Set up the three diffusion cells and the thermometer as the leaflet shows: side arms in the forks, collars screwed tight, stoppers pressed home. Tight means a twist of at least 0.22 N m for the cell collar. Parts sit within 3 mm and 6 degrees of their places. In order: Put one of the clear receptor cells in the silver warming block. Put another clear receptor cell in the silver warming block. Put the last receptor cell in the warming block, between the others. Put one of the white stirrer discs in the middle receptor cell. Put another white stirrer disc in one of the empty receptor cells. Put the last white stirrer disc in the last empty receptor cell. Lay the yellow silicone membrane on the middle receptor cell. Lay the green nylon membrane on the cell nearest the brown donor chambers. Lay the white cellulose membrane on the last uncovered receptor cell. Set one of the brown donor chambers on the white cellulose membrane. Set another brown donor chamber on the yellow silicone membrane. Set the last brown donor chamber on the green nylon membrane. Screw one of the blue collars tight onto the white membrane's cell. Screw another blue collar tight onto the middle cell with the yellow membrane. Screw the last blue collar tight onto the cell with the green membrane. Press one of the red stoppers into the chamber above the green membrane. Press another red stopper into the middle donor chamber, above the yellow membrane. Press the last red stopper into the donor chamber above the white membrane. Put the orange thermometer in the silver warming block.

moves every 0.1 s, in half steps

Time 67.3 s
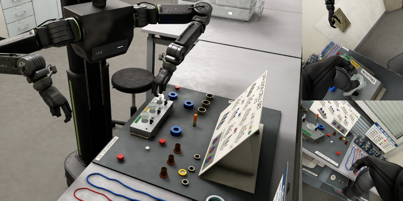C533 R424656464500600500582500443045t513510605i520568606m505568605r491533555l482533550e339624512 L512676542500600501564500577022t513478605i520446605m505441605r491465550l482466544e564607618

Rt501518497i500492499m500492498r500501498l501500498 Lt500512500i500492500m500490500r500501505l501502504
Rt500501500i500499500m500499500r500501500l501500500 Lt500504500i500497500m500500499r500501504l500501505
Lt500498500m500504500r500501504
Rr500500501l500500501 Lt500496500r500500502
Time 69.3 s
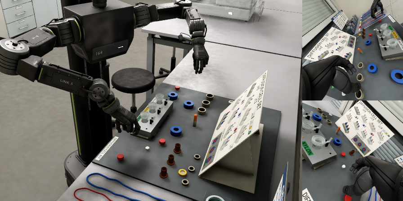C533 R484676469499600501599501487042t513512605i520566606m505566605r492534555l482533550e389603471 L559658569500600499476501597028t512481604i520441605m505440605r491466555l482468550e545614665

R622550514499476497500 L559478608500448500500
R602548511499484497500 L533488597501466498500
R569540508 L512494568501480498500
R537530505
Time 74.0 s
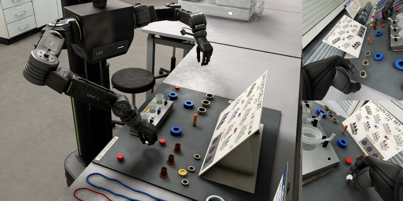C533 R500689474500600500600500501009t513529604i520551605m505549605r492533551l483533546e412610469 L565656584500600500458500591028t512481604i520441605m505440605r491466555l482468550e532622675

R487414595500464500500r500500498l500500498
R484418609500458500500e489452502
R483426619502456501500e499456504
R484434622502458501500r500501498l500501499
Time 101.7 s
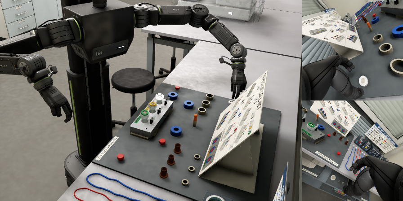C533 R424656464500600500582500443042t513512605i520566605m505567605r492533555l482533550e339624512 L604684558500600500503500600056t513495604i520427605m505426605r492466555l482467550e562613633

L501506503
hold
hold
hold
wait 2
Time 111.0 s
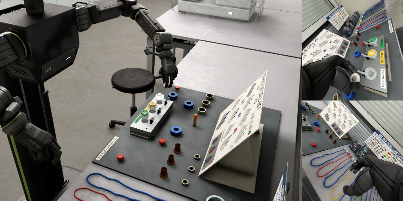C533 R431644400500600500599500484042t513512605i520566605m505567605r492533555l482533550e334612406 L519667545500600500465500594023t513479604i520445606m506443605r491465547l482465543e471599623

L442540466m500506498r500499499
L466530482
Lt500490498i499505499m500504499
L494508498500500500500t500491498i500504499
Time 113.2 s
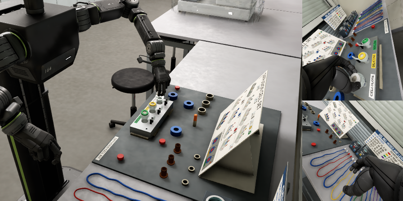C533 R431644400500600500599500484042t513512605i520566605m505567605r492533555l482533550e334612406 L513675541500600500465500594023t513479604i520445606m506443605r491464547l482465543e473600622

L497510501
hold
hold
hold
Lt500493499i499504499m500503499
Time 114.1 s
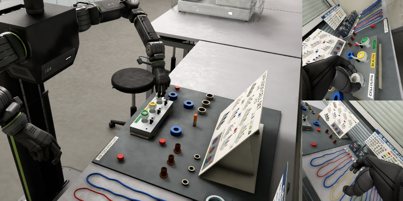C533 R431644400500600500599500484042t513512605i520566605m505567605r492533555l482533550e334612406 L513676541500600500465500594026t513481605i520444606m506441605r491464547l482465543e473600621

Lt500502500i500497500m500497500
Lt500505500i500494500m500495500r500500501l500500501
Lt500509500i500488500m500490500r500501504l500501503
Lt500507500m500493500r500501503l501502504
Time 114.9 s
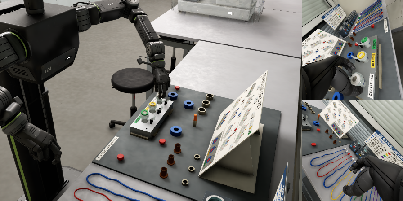C533 R431644400500600500599500484042t513512605i520566605m505567605r492533555l482533550e334612406 L513676541500600500465500594046t513490605i521431606m506432605r491465553l481466547e473600621

L502484488
L506468472l500500501
L513462439r500500501
L520466407r500500501l501500501
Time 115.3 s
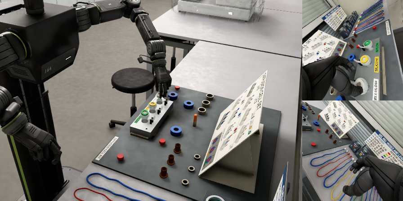C533 R431644400500600500599500484042t513512605i520566605m505567605r492533555l482533550e334612406 L514672536500600500465500594047t513490605i521431606m506432605r491466554l481466548e475599620

L528478380
L529488366r500501501
L530496362
L528502361l500501501
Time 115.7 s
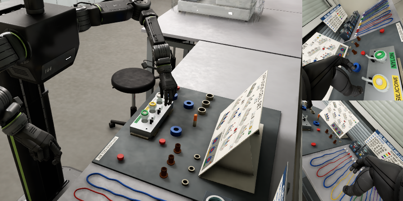C533 R431644399500600500599500484042t513512605i520566605m505567605r492533555l482533550e334612406 L519671516499600501465499594047t513490605i521431606m506432605r491466556l482466549e488598605

L529506360
L529510360e559508366
L529514360e551508363
L531516360
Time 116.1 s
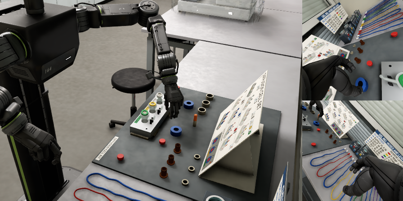C533 R431644399500600500599500484042t513512605i520566605m505567605r492533555l482533550e334612406 L523672495499600501465499594047t513490605i521431606m506432605r491466556l482467550e497599586

L530518362
L530520364497500497500
L527526378
L523528395
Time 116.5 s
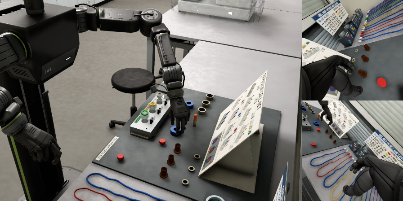C533 R431644399500600500599500484042t513512605i520566605m505567605r492533555l482533550e334613406 L528676475499600501465499594047t513490605i521431606m506432605r491466556l482467550e501602565

L516528431
L509524463
hold
L501508498
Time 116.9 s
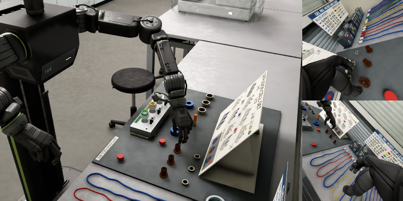C533 R431644399500600500599500484042t513512605i520566605m505567605r492533555l482533550e334613407 L530679468500600500465500594047t513490605i521431606m506432605r491466556l482467550e500607556

hold
hold
hold
L499514502t500495500i499505500m500505500
L499530502
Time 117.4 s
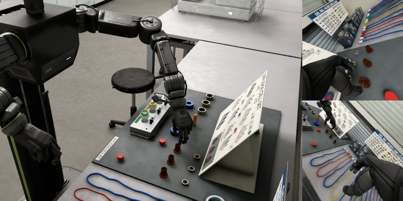C533 R431644399500600500599500484042t513512605i520566605m505567605r492533555l482533550e334613407 L530680468500600500465500594045t513490605i520432606m506432605r491466556l482467550e500607555

L499546502m500505500e495524483
L501552503t500496500i500506500m500505500
L499548502500500500500t500496500
L499538502t500499500i500502500m500501500
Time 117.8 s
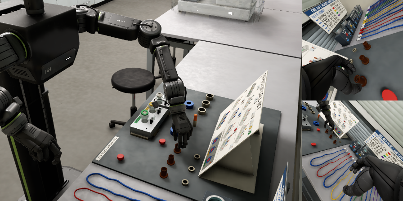C533 R431644399500600500599500484042t513512605i520566605m505567605r492533555l482533550e334613406 L530687468500600500465500594033t513484605i520439606m506439605r491466556l482467550e500611553

L499526504t500495499i500504499m499503499r500500499
L499512504t500498500i500501500m500501500r500499500
Lt500497499i500502499m500502499
Lt499500500i500499500m500500501r500500501
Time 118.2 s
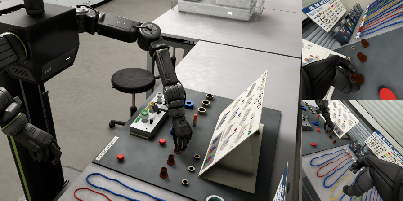C533 R431644399500600500599500484042t513512605i520566605m505567605r492533555l482533550e334613407 L530690468500600500465500594027t513480604i520442605m505441605r491466556l482467550e499613552

Lr500501500
Lt500501500
Lt500498500i500503500m500503500
Lt500496500i500505500m500506499
Li500505500
Lt500496500i500505500m500505500r500499500
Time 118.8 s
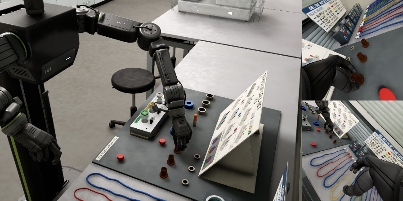C533 R431644399500600500599500484042t513512605i520566605m505567605r492533555l482533550e334613407 L530690468500600500465500594020t512478604i520445605m505445605r492467556l482467550e499613552

Lt500496500i500505500m500504500
Li500505500m500504500
Lt500501500i500502500m500501500
Lt501495499i499503499m500502499r500500499
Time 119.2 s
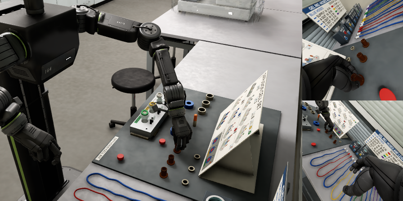C533 R431644399500600500599500484042t513512605i520566605m505567605r492533555l482533550e334613407 L530690468500600500465500594016t512477605i520448606m505448606r492466556l482467550e499613552

Lt501488497i499505498m500505498r500500497l501500498
Lt502484495i499506497m500506497
L499496504
L495476513t501485495i499508497m499508497r500500498l501500498
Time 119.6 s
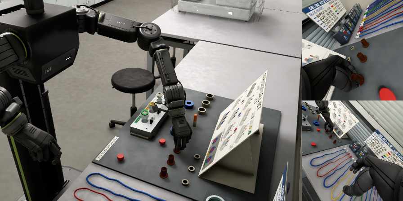C533 R431644399500600500599500484042t513512605i520566605m505567605r492533555l482533550e334613407 L530690468500600500465500594014t513475604i520448605m506448605r492466553l482467548e499613552

L492454529t501486496r500500498
L484436562r500500498l500500498
L480428593r500500498l500500498e508442603
L472430620e500440625
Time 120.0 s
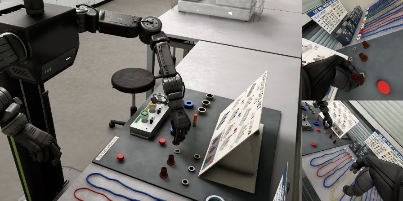C533 R431644399500600500599500484042t513512605i520566605m505567605r492533555l482533550e334613407 L528683474501600500465500594014t513475604i520449605m505449605r492466551l482467546e501607561

Re501498498 L469436633i498508498m500507497r500500498l500499498e488444634
L465442638
L464448642
L463452644r500499498l500499499
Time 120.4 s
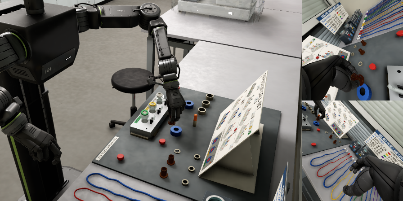C533 R431644399500600500599500484042t513512605i520566605m505567605r492533555l482533550e334613407 L524674494501600499465501594014t513475604i520449605m505449605r492466549l482466544e498599582

L465454645
L464460647
L464464647
L464470648
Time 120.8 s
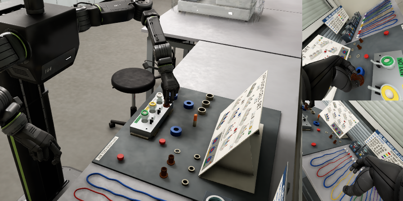C533 R431644400500600500599500484042t513512605i520566605m505567605r492533555l482533550e334612406 L520667516501600499465501594014t513475604i520449605m505449605r492465547l482465543e488597604

L463478644r500499499l500499499
L467494628
L472510607
L481520572
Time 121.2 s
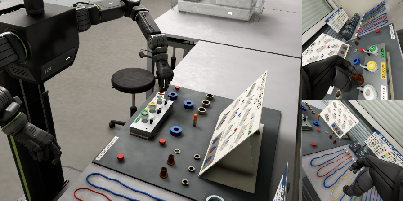C533 R430644400500600500599500484042t513512605i520566605m505567605r492533555l482533550e334612406 L515665536501600499465501594014t513475604i520449605m505449605r492464547l482465542e474599621

L490520541
L496514518502500501500
hold
L499502504502500501500
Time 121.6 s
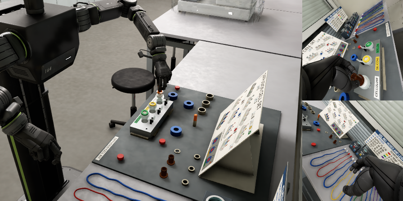C533 R431644400500600500599500484042t513512605i520566605m505567605r492533555l482533550e334612406 L514668541500600500465500594014t513475604i520449605m505449605r492464547l482465542e470600623

hold
Lt500485495r499499500
hold
L498500499
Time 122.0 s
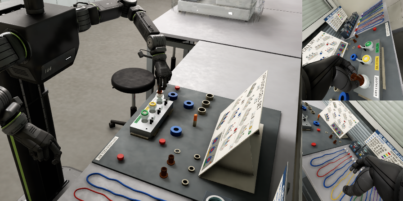C533 R431644400500600500599500484042t513512605i520566605m505567605r492533555l482533550e334612406 L514668541500600500465500594014t512475604i520449605m505449605r491464547l482464542e470600623

L496502499
L496506499
L496510499
L497512501
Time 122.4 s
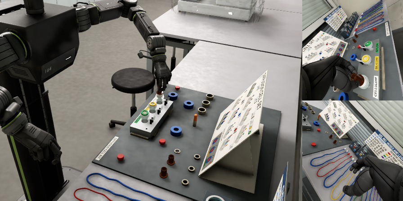C533 R431644400500600500599500484042t513512605i520566605m505567605r492533555l482533550e334612406 L514669541500600501465499594014t512475604i520449605m505449605r491464547l482464542e471600623

L497514501
L497514501
L497514501
L497512501
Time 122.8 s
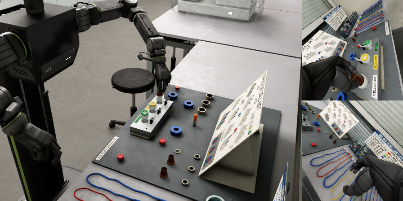C533 R431644400500600500599500484042t513512605i520566605m505567605r492533555l482533550e334612406 L513671541500600500465500594014t512475604i520449605m505449605r491464547l482464542e471600623

hold
hold
L499498502
hold
hold
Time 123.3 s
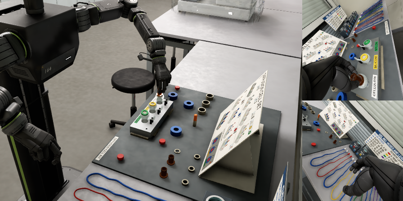C533 R431644400500600500599500484042t513512605i520566605m505567605r492533555l482533550e334612406 L514672541500600500465500594014t512475604i520449605m505449605r491464547l482464542e471601622

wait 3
Lt501492498i499504499m500504499
L498500499t500499500i500501500m500501500
Lt500501500i500499500m500499500
Lt500501500i500498500m500498500
Lt500501500i500498500m500498500
Lt500502500i500497500m500497500
Lt500508500i500491500m500491500r500500501l500501501
